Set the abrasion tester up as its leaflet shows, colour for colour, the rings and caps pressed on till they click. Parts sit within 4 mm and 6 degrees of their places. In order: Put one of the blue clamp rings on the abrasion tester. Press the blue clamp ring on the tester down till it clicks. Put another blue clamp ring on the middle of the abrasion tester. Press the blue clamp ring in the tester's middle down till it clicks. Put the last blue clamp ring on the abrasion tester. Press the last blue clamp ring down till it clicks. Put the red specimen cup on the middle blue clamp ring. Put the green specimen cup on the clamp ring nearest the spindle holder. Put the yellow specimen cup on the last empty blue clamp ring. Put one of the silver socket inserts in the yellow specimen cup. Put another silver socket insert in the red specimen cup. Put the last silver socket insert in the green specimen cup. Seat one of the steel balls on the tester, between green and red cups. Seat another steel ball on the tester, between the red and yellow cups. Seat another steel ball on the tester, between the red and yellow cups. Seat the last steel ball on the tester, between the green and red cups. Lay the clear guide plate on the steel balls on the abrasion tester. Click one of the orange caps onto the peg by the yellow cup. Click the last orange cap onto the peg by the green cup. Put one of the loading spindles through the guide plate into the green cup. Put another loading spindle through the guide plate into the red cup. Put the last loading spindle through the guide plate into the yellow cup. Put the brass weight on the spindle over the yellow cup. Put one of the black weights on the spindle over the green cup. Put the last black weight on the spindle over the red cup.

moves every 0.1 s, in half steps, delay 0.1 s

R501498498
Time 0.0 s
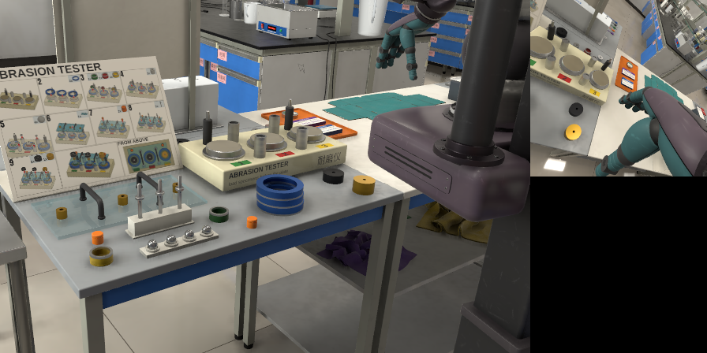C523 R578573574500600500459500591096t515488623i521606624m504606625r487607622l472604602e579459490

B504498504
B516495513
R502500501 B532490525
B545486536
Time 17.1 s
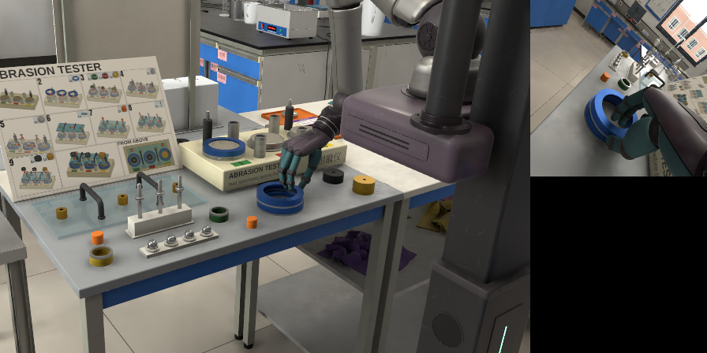C523 R526642563480597485423475442019t515530625i523564625m506564625r490540566l478539560e542513577

Rt500505500i500495500m500495500
Rt500500499i500495500m500495500
Ri500495500m500499500
Rt500507498i500498499m500497498
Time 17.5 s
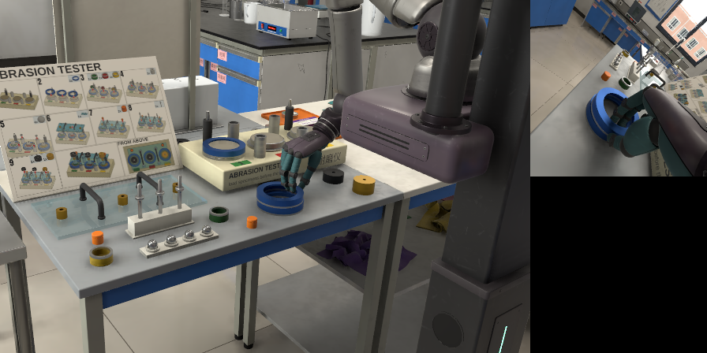C523 R526642563480597485423475442014t515531624i524559626m506560626r490540566l478539560e542514577

Rt501515496i499496498m499494497r500500498l501500498
Rt502522494i498493497m499491496r500500497
Rt502522493i498491497m499490496l501501497
Rt502520493r500500497
R501496498i499490496m500489495r500500497l501500498
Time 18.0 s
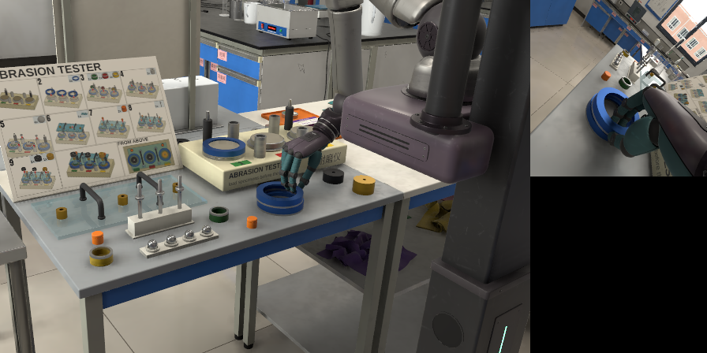C523 R526642563480597485423475442010t515535624i523560625m506560626r490540563l479540557e542514577

R501482498r500500497l500500498
R502460501500502500500r500500497l500500498
R501432507500504500500
R500408520500508500500r500501497l500501498
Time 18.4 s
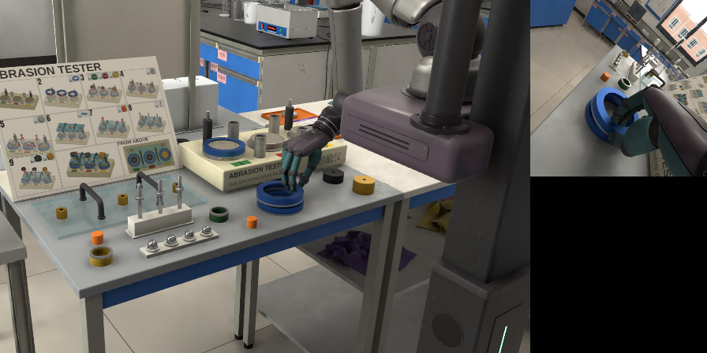C523 R526640563480597485422475442010t515535624i523560625m507560626r490540560l479540555e542512576

R497392542500510500500
R496386566500512500500
R494396591500512500500r499501499l500501498
R491410612499512502500
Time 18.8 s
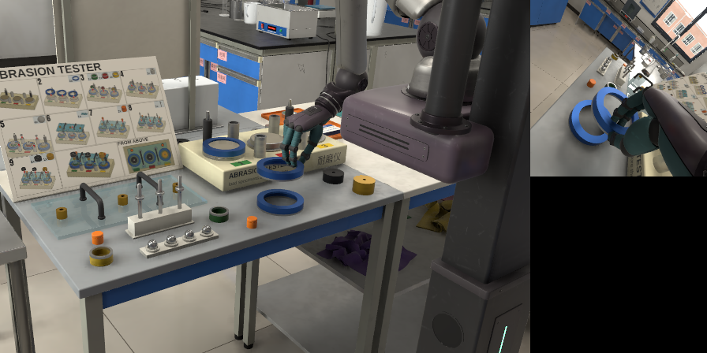C523 R525625568479597486420475446010t515535624i523559625m507560626r490541557l479541553e544499570

R488430628499512502500
R489446637499512502500i499491497r500501499
R488460643500512500500
R488472643500512500500
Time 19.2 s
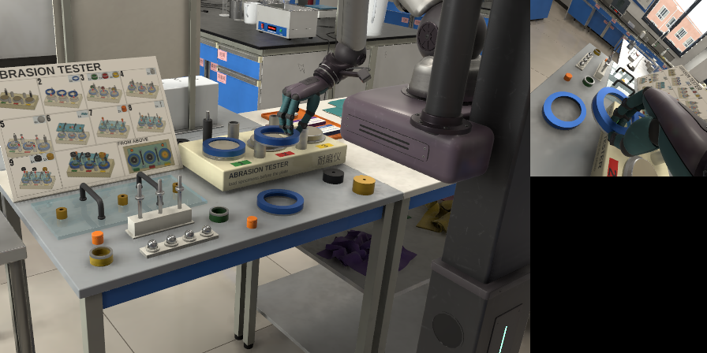C523 R523612589478597487416475452010t515535624i524560625m507560626r490542556l478542551e548495569

R488488643500512500500
R489508637500512500500
R491536616502512501500
R493560586501510503500
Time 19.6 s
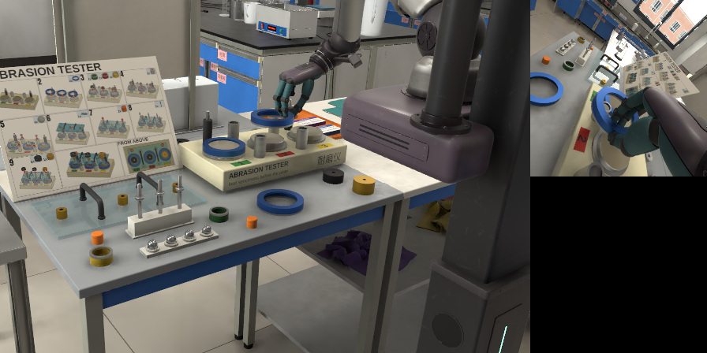C523 R522611609478597488413475456010t515535624i524560625m507560626r490542556l478542551e549501574

R496570555501510503500
R496568529
R499548513502506501500
hold
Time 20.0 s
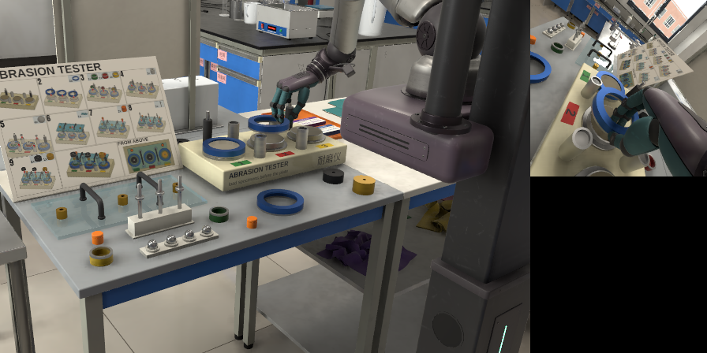C523 R521621621477597489411475461010t516535624i524560625m507560626r490542556l478542551e551515581

hold
hold
hold
hold
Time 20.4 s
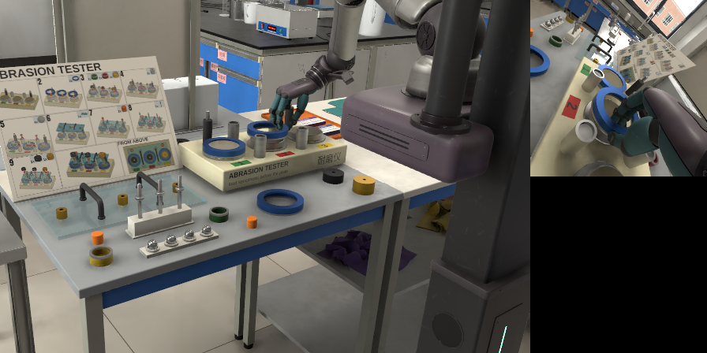C523 R520624621477597490411475462010t516535624i524560625m507560626r490542556l478542551e551515582

R502500496
R502502496
R501506498
R501510498
R503512499
R503514499
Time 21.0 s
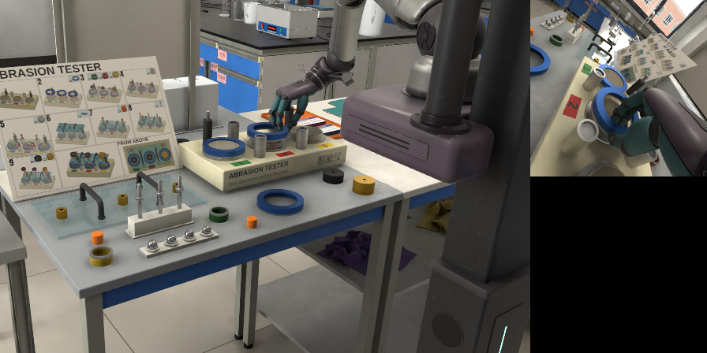C523 R520625621477597490411475462010t516535624i524560625m507560626r490542556l478542551e550517582

R503514499
R501514498
R501510498
R501508498
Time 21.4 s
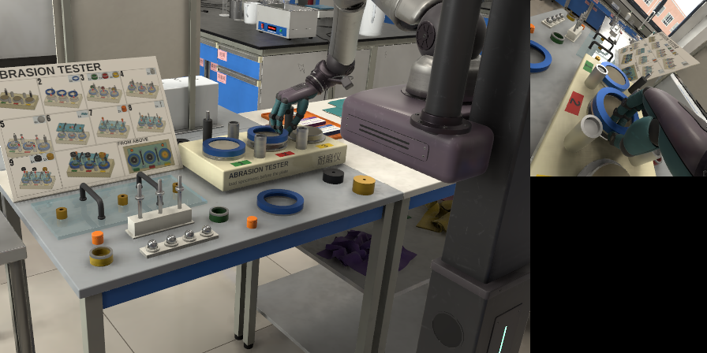C523 R521627621477597490411475462010t516535624i524560625m507560626r490542556l478542551e551518582

hold
hold
hold
hold
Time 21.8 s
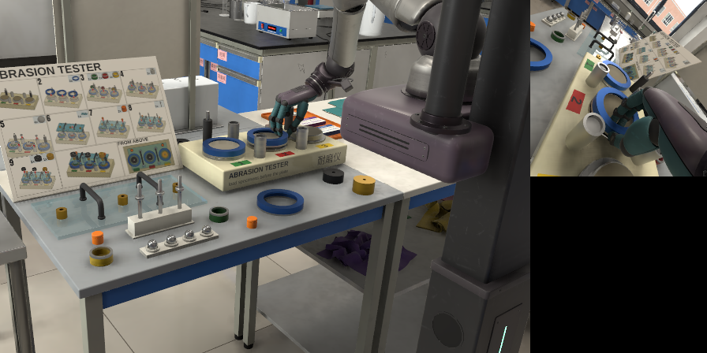C523 R521628621477597490411475462010t516535624i524560625m507560626r490542556l478542551e551519583

Rt501509497i499495498m499494497
R499496497t500501500i500499500m500499500
R497494497502500496500t500498500i500502500m500502500
R495488496504500491500t500497500i500504500m500504500
R488478493508500482500t500490499i500510499m500510499r500499502l500499501
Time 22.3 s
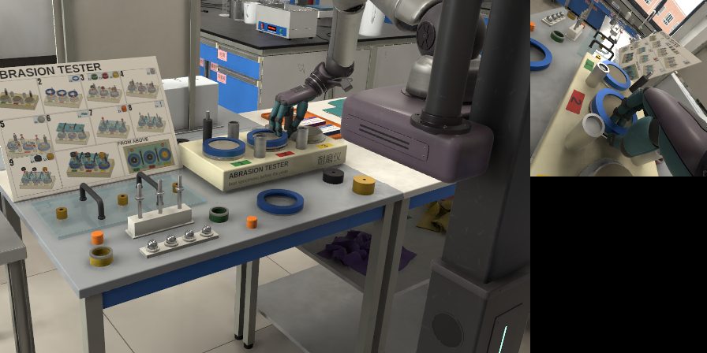C523 R520628621478597491411477462016t515531625i524562625m507563626r490542556l478542551e550518582

R480468487512500472500t500476499i500522500m500521499r500497503l501497503
R465470481514500467500t500472500i500527500m500525500r500499506l501498505e440444446
R450476474514500467500t500480500m499519500r500499504
R446492474511500474500i500509500r500500503l500500502
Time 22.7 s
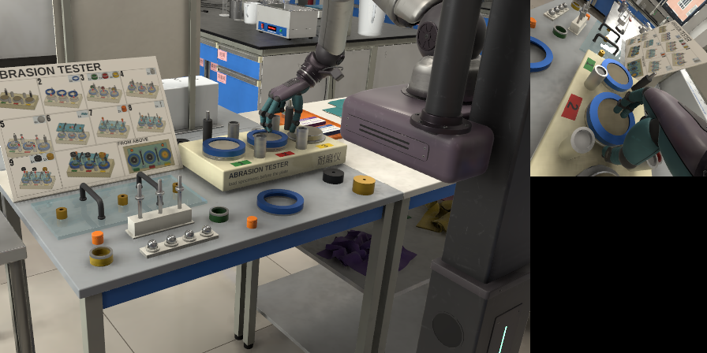C523 R516624619493600497408493461069t515505624i524589625m507588626r490540561l479539555e542510575

R451504477r500500502l500500502
R469516482r500500502
R484522491r500500502
R495526496r500500502l500500502
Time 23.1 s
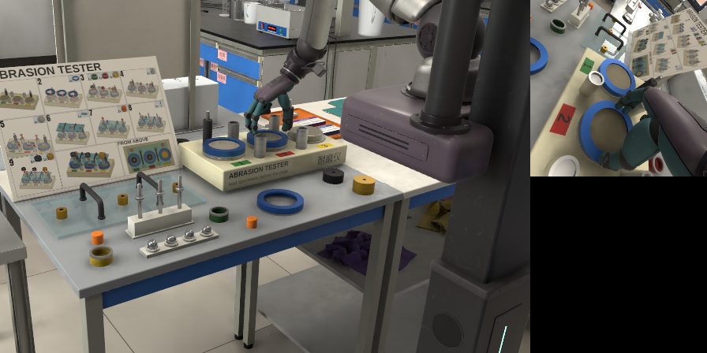C523 R510626616500600500408500461074t515502624i524591626m506591625r490540564l478539557e536509571

R499526497r500500502
R502524496
R503528497l501500501
R503530497t499502501m500502501
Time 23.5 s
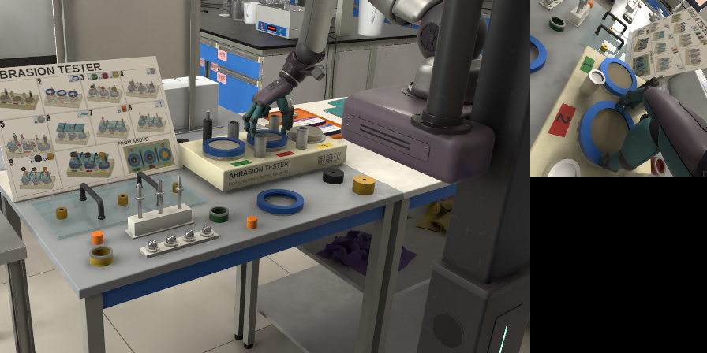C523 R510627616499600500408499461074t516501624i524591626m506590625r490540566l478539559e536511572

hold
R503528497m500503501
Rt499503500
Ri499501500m500504502
Ri499502500
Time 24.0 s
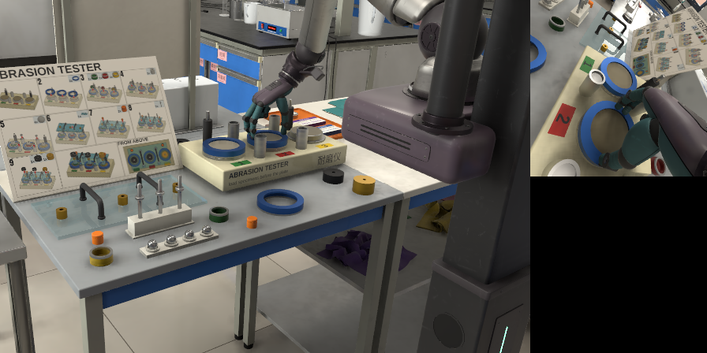C523 R510627616499600500408499461074t516501624i524591625m507590625r490540566l479539559e536511572

R503526497t499507500i499495500m500495501
R503514497t499514500i500488500m500488501
R503500497
R505480498499498497500i500488500m500488501
R509460495498496499500t500513500i500495500m500489500
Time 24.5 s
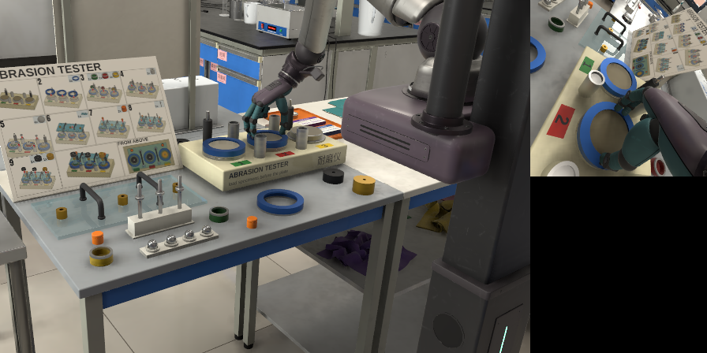C523 R509627616499600500408499461065t515505624i524583625m507587625r490540566l479539559e536511572

R515434476497492503500t500504500i500496500m500495500
R520422450497488507500t500503500m500498500
R528438414493484510500m500498500
R536464387493482512500t501510499i499495499m500493498r500501498l500500498
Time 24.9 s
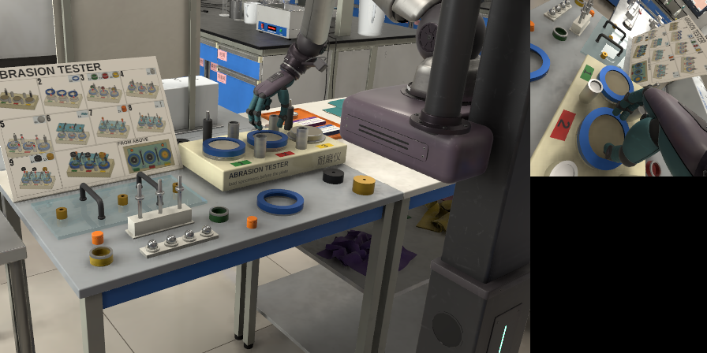C523 R511618612497600498410497457045t515517624i524576625m507577626r490540566l479539559e537502567

R541490370491480511500t500503500i500498500m500498499r500501500l499500500
R544506362491480511500t500499500i500501500m500501500r500500501l500500501
R544516358491480511500e519474491
R546524359490480513500e518484499
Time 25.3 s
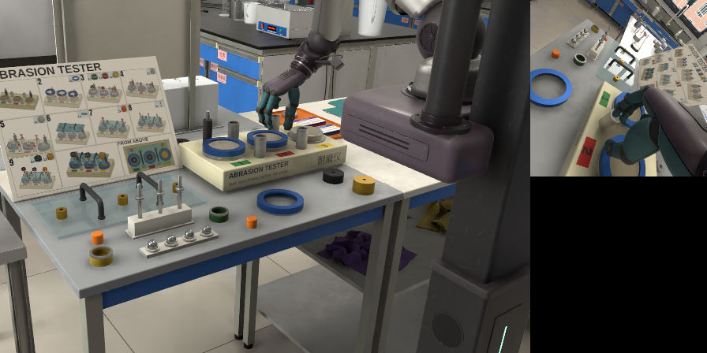C523 R516616592492599494415490448039t515520624i524574625m507574625r490540566l478539560e540494564

R543540364490480513500
R540556376490480513500
R531574398491482511500
R524584423493484510500
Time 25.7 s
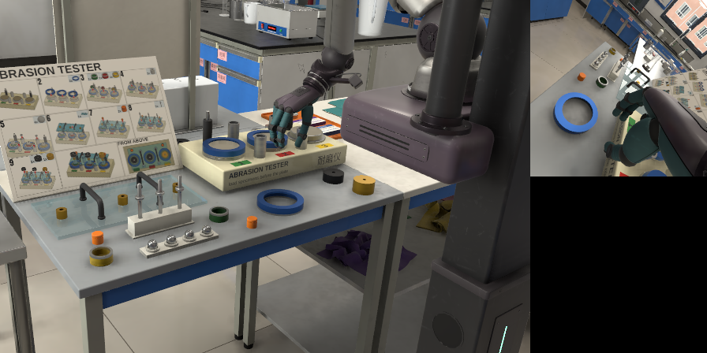C523 R522621574486598489421482441042t515518624i524575625m507575625r490540566l479539560e541495565

R517582451494486508500
R513574471495488507500
R506550485
R505528493498496504500
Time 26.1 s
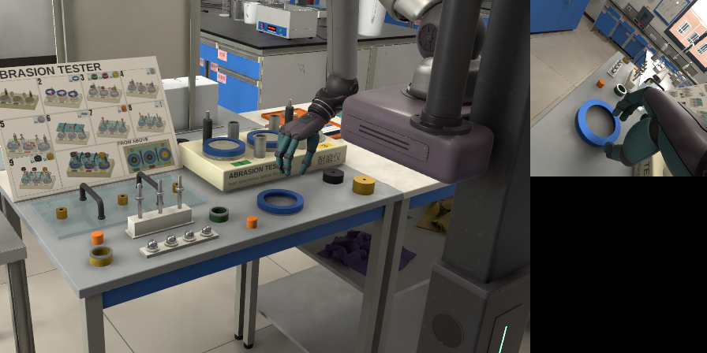C523 R525635564483597484428476435042t515518624i524575625m507575625r490540566l479539560e540508573

hold
hold
hold
hold
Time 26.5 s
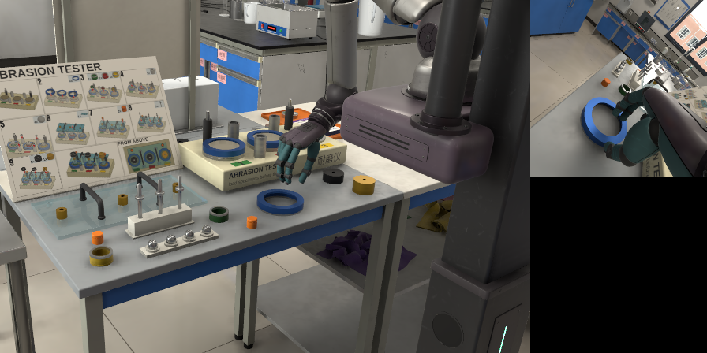C523 R525637563482597483429475434042t515518624i524575625m507575625r490540566l479539560e540509574

R503516499t500504500i500495500m500495500
R505534498
R505546498t500504500i500495500m500495500
R505548498t500503500i500495500m500495500
R504540500t500503500i500495500m500495500
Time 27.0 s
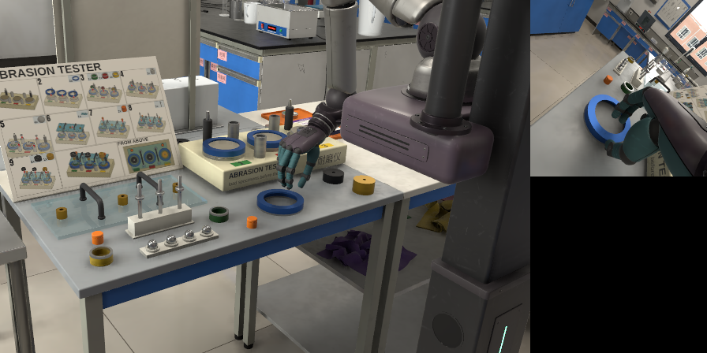C523 R525642563482597483429475434033t515522624i524570625m507570625r490540566l479539560e540515576

R504530500t500503500i500495500m500495500
Rt500504500i500495500m500495500
R503508499t500504500i500495500m500495500
Rt500504500i500495500m500495500
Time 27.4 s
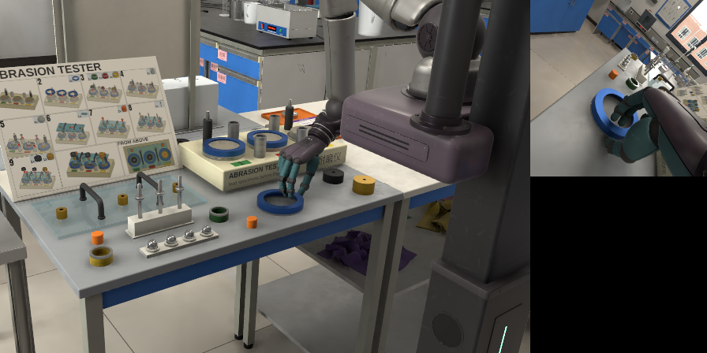C523 R525646563482597483429475434022t515526624i524564625m507563625r490540566l479539560e540518577

Rt500504500i500495500m500495500
Rt500504500i500495500m499500500
Rt500504500i500495500m500501500
Rt500504500i500498500
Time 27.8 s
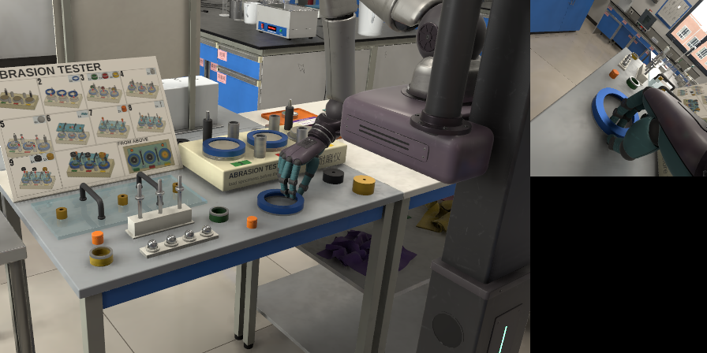C523 R525647563482597483429475434014t515530624i524558626m506560625r490540566l479539560e540519577

Rt500504499i499497499m500497499r500500499l500500499
Rt501511496i498493497m500493497r500500497l500500498
Rt502518494i498490496m499490496l501500497
Rt502518494i498490496r500500497
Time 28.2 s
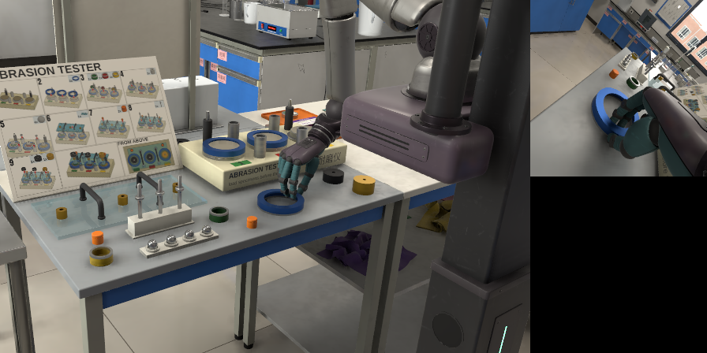C523 R525647563482597483429475434010t515532624i524557625m506558625r490540564l479539558e540519577

R503496499t502518494i498490496m499491497r500500497l501501497
R503482499500502500500r500500497
R502464501500506500500i498490496r500500497l500500498
R504438506500514500500m500492496r500500497l500500498
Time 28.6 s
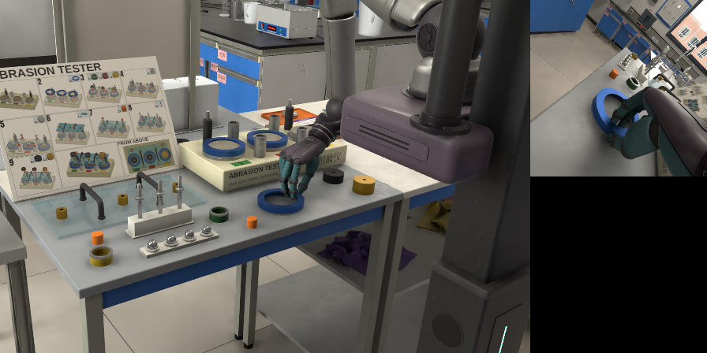C523 R526646563482597483428475435010t515533624i523557625m506557625r490540561l479540555e540518577

R507416514500522500500
R514400534500532500500r500501497l500501498
R520392554500538500500
R529398580499542502500
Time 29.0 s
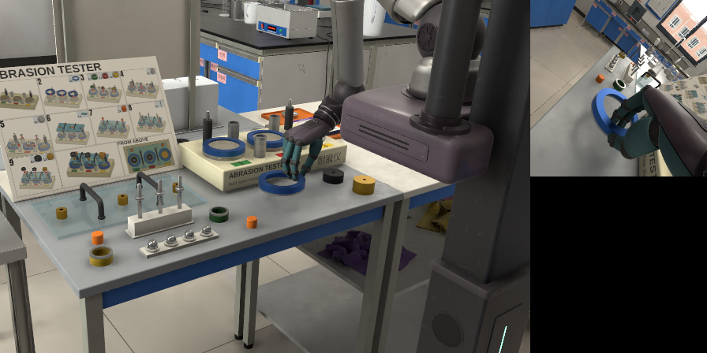C523 R526633566480597486421476444009t515533624i523557625m506557625r490541558l479540553e543508574

R535410596499544502500r499501499l500501499
R540426609499544502500
R541438618500546500500
R543446623500546500500r500501499l500501499
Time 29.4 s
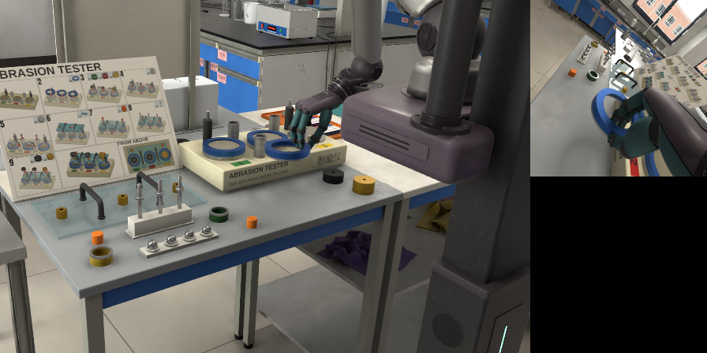C523 R532619584477597491409475466009t515533624i523557625m507557625r490542557l478541552e552495571

R542450625500546500500
R544452626500544500500
R544454626500544500500
R545462628500544500500
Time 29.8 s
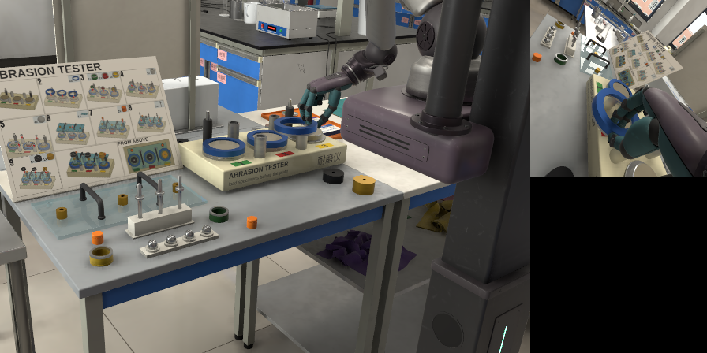C523 R538612601476597496404476486009t515533624i523557625m507557625r490542556l478542551e557493572

R545474628502546501500
R542498625502544501500
R540524615502544501500
R531552590502540501500
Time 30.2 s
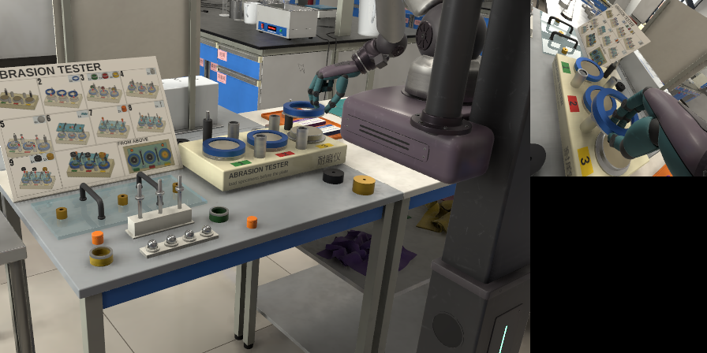C523 R545610623476597502404476512009t515533624i523557625m507557625r490542556l478542551e562496576

R523570562502536501500
R514574534502530501500
R508566517502524501500
R502544505500516500500
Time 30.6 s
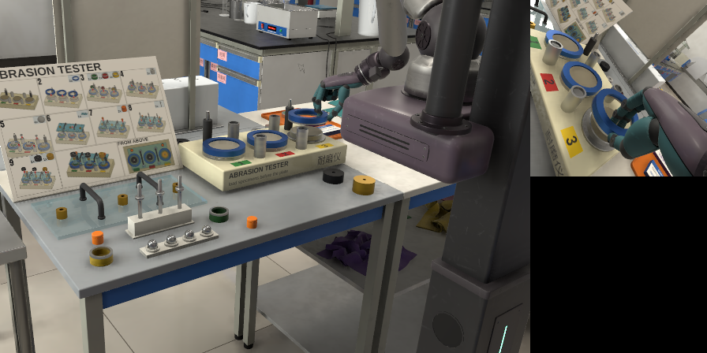C523 R548619631476597506407475527009t515533624i523557625m507557625r490542556l478542551e564502580

R502524501
hold
R501502498502502501500
hold
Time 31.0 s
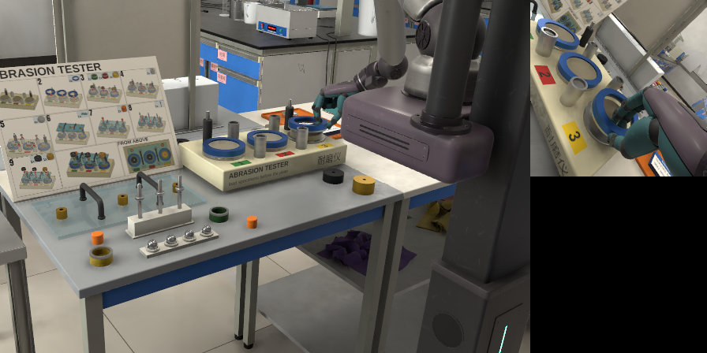C523 R548624632477597507408476532009t515533624i523557625m507557625r490542556l478542551e565506582

hold
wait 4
R500496496
hold
hold
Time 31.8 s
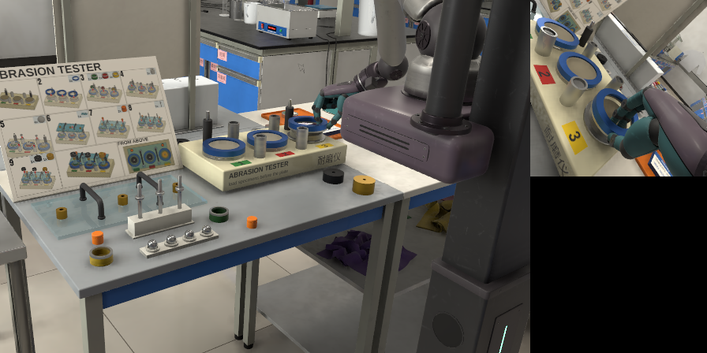C523 R548624632477597508409475532009t515533624i523557625m507557625r490542556l478542551e565506582

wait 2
R498500499504500502500
R498502499507500505500
R499506497
R501508498
